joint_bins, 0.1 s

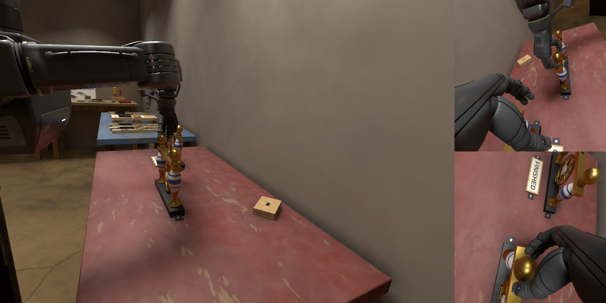R joints 99 -15 -97 73 99 -79 18, 389 180 193, -20 -49 -85, 31 79 -53, 43, tips 12 11 105, 20 67 105, 5 68 106, -8 34 55, -18 33 50. L joints 45 100 -40 98 135 -80 -45, 370 424 277, -22 -19 -96, -64 77 0, 58, tips 12 -4 104, 20 -74 105, 5 -74 105, -8 -34 56, -18 -33 50. Torso joints 719. Camera 336 -674 386, 33 91 -27, 94 -32 7

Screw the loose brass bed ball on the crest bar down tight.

129 127 128 129 132 128 88 137 128 128 128 128 128 128 128 128 128 128 128 128 128 128 128 128 128 128 128 128 128 128 184 128 128 128 128 128 128 128 128 128 128 128 128 128 128 128 128
